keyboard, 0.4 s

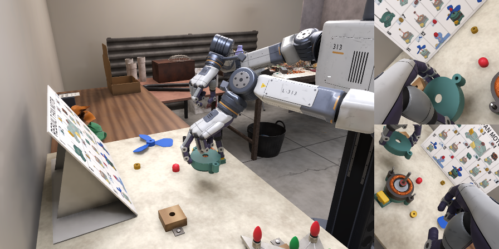R 56 300 901, 0 100 0, -72 0 -69, 19, tips 17 23 107, 17 71 108, 7 44 74, -10 40 66, -21 39 59. L 39 358 643, 0 100 0, 97 1 23, 77, tips 15 3 125, 24 -89 125, 6 -89 125, -10 -42 56, -22 -42 51. Base. Camera 462, -1 38 92, 100 2 0

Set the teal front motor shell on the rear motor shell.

R> x1 L> d4 r48 w79 e4 x15 ring 0 -2 0 little -1 0 -1
